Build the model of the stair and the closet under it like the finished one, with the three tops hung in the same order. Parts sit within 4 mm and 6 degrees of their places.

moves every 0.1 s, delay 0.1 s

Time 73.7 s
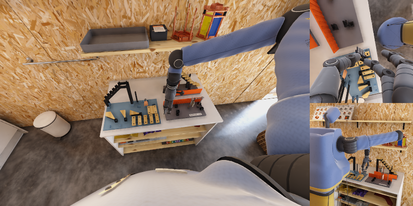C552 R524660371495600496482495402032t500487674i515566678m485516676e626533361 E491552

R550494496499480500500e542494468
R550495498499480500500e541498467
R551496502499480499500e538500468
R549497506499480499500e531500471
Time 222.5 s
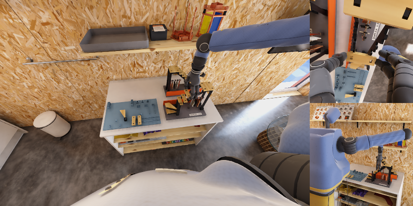C552 R563651395499600498526499403083t500449676i515558678m485550679e648525342 E491552

R501501500
hold
hold
hold
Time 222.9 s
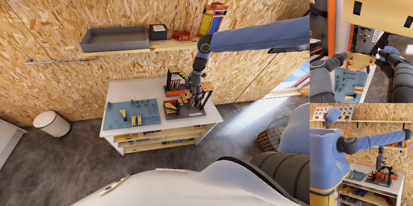C552 R565652396499600498526499403083t500449676i515558678m485550679e648525341 E491552

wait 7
R499499498
R501500497
R503502496
R502503497
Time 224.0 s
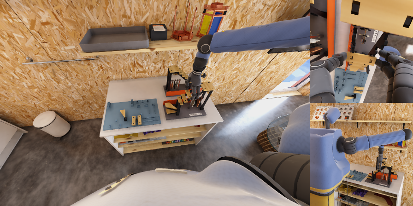C552 R566652395499600498526499403083t500449676i515558678m485550679e649526341 E491552

R500503498
R499503499
R499504499
R499504499
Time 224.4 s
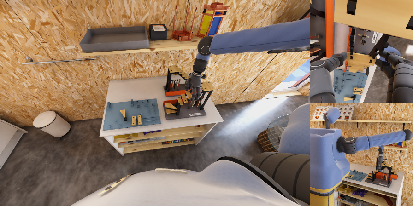C552 R566654395499600498526499403083t500449676i515558678m485550679e649527341 E491552

hold
hold
Rt500494500m500498500
Rt500482499m500514500
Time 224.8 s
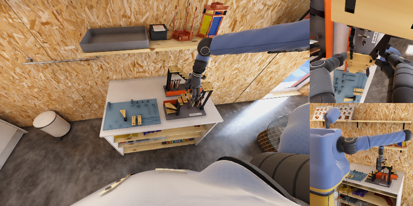C552 R566656395499600498526499403083t500448676i515558678m485551679e649527341 E491552

Rt500479498m500517499
Rm500517499
Rt500501500m500503499
Rt500508502m500496500
